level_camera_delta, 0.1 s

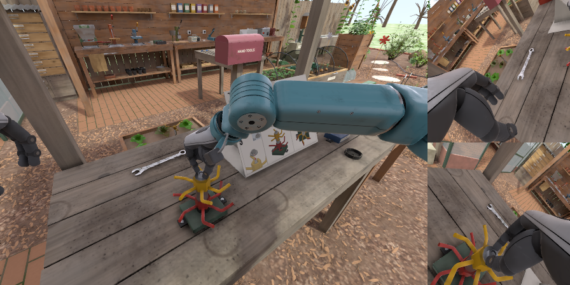R -30 302 312, 0 100 -1, -73 1 68, 4, tips 16 33 124, 16 61 125, 7 44 63. L -315 199 202, 0 100 0, 6 0 -100, 49, tips 15 -15 124, 21 -78 125, 4 -79 125. Base. Head -4 35. Camera 462, 0 57 82, 100 0 0

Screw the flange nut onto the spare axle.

R501504501500556500496t501511497i501490497m500500500 L500501501500500500501t500500500m500500500
